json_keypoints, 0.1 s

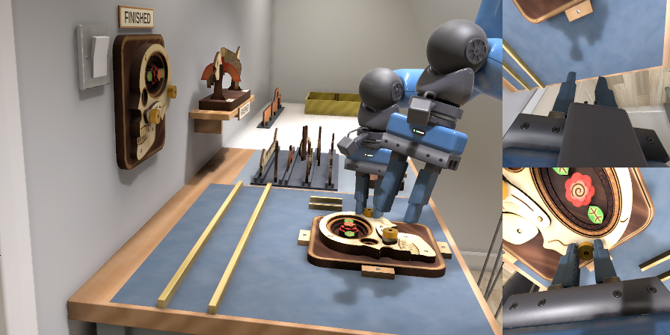R 384 105 47, 0 0 -100, 90 -44 0, 24. L 364 363 136, 25 12 -96, -83 53 -15, 31. Camera 454 1082 371, 15 -95 -25, -99 -17 3
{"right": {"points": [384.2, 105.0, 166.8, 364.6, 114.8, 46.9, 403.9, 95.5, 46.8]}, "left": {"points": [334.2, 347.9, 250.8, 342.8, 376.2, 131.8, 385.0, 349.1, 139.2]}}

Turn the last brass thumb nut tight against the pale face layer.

{"right": {"points": [384.5, 105.0, 166.5, 360.3, 117.0, 46.6, 408.6, 93.3, 46.5]}, "left": {"points": [334.4, 348.0, 251.0, 343.0, 376.2, 131.9, 385.2, 349.2, 139.4]}}
